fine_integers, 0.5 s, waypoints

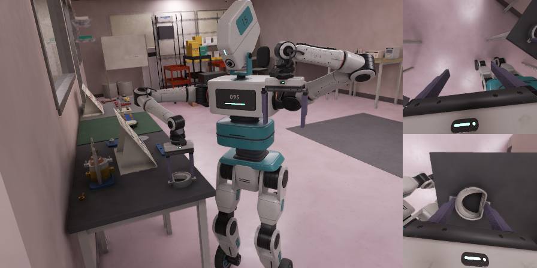R 383 -172 892, 0 0 -100, 69 -72 0, 88. L 312 277 1173, 0 0 -100, 0 -100 0, 128. Base. Camera 1350 579 1498, -80 -51 -32, -52 85 -7
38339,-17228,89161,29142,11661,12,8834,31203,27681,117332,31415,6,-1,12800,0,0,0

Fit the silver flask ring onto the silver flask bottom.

43390,-30776,99651,28936,12189,-38,7746,31204,27680,117332,31416,6,-1,12800,0,1,1
